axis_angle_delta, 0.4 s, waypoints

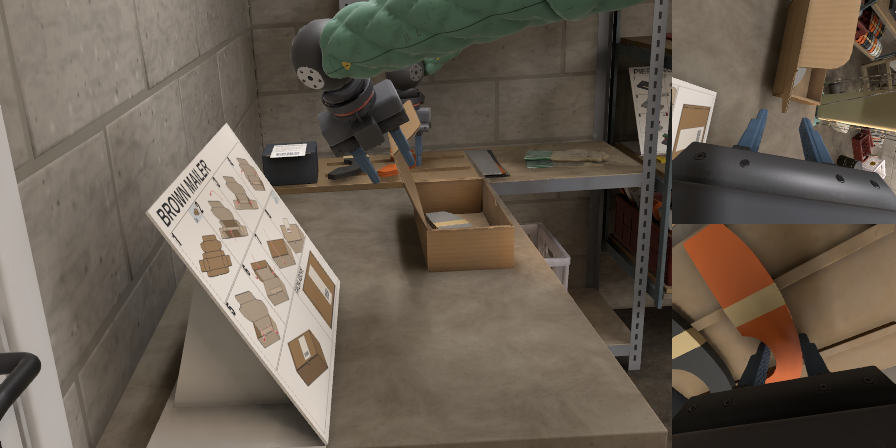R 709 -504 33, 0 0 -100, -97 22 0, 41. L 784 164 197, -38 -43 -82, -91 3 41, 45. Base. Camera 837 1195 463, 3 -95 -32, -100 -1 -6

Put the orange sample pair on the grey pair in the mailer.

right position: 0.1 0.0 0.7; rotation: -0.13 0.99 -0.04 0.1; gripper: 3.1
left position: 0.0 0.0 0.0
